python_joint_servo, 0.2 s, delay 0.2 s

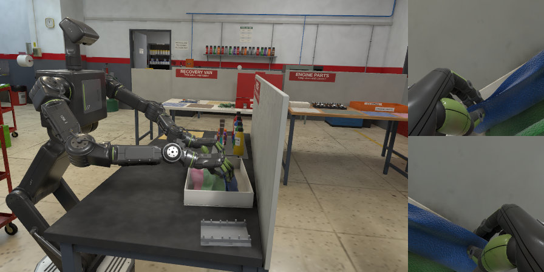R joints 51 33 -49 63 -154 18 -146, 741 -247 81, 58 16 -80, 80 8 59, 0, tips 16 42 122, 19 58 126, 4 57 125, -12 50 122, -27 52 110. L joints 65 1 -85 59 -9 -59 96, 697 -43 73, 59 -3 -80, -80 -9 -59, 2, tips 16 -44 122, 22 -60 126, 4 -60 125, -13 -55 122, -28 -56 109. Torso joints 436. Base. Camera 765 -1188 481, -12 96 -25, 99 13 4
right.servo_j([0.891, 0.575, -0.858, 1.108, -2.685, 0.311, -2.546])
right.gripper.move(0.000)
right.move_thumb(0.016, 0.042, 0.122)
right.move_index(0.019, 0.058, 0.126)
right.move_middle(0.004, 0.057, 0.125)
right.move_ring(-0.012, 0.050, 0.122)
right.move_little(-0.027, 0.052, 0.110)
left.servo_j([1.140, 0.023, -1.490, 1.036, -0.164, -1.037, 1.674])
left.gripper.move(0.002)
left.move_thumb(0.016, -0.044, 0.122)
left.move_index(0.022, -0.060, 0.126)
left.move_middle(0.004, -0.060, 0.125)
left.move_ring(-0.013, -0.055, 0.122)
left.move_little(-0.028, -0.056, 0.109)
torso.move(0.436)
base.move(0.000, 0.000, 0.000)

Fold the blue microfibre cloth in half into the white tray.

right.servo_j([0.976, 0.534, -0.919, 0.988, -2.622, 0.251, -2.579])
right.move_thumb(0.019, 0.067, 0.110)
right.move_index(0.020, 0.038, 0.118)
right.move_middle(0.004, 0.048, 0.122)
left.servo_j([1.165, -0.008, -1.476, 0.942, -0.176, -0.973, 1.672])
left.gripper.move(0.000)
left.move_thumb(0.019, -0.067, 0.110)
left.move_index(0.020, -0.042, 0.119)
left.move_middle(0.004, -0.052, 0.121)
left.move_ring(-0.013, -0.054, 0.122)
left.move_little(-0.027, -0.055, 0.109)
